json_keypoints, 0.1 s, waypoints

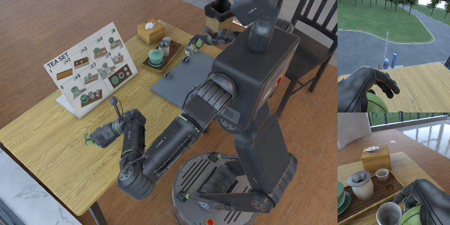R 495 -351 82, 39 52 -76, 80 -60 0, 27, tips 15 18 124, 15 75 125, 6 45 63, -10 42 56, -22 41 51. L 441 402 155, 71 -4 -70, -6 -100 0, 31, tips 15 -24 124, 24 -70 125, 6 -70 125, -10 -40 66, -21 -39 60. Base. Camera -215 751 1158, 38 -49 -78, -78 -62 1
{"right": {"points": [448.6, -412.8, 173.4, 476.4, -336.8, 81.8, 513.9, -365.3, 81.6], "thumb": [14.8, 17.8, 124.2], "index": [15.0, 74.7, 125.3], "middle": [6.1, 45.1, 62.6], "ring": [-10.3, 42.0, 56.0], "little": [-21.8, 41.4, 51.3]}, "left": {"points": [356.0, 406.8, 239.3, 439.7, 376.6, 154.9, 442.9, 427.2, 155.2], "thumb": [15.0, -24.0, 124.2], "index": [23.6, -69.6, 125.3], "middle": [6.1, -69.7, 125.0], "ring": [-9.8, -40.4, 65.8], "little": [-21.5, -39.4, 59.5]}, "base": [0.0, 0.0, 0.000]}

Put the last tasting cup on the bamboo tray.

{"right": {"points": [492.3, -420.0, 174.0, 534.3, -354.0, 81.7, 557.2, -376.6, 81.5], "thumb": [15.7, 29.4, 122.3], "index": [16.3, 62.9, 123.4], "middle": [6.1, 44.4, 63.1], "ring": [-10.6, 42.2, 55.7], "little": [-21.0, 40.6, 52.1]}, "left": {"points": [355.1, 407.7, 239.1, 438.9, 376.5, 155.3, 442.5, 427.2, 155.4], "thumb": [14.7, -23.6, 124.1], "index": [23.6, -69.5, 125.3], "middle": [7.6, -69.7, 124.9], "ring": [-9.9, -40.5, 65.4], "little": [-21.3, -39.5, 59.7]}, "base": [-0.2, -0.5, 0.000]}
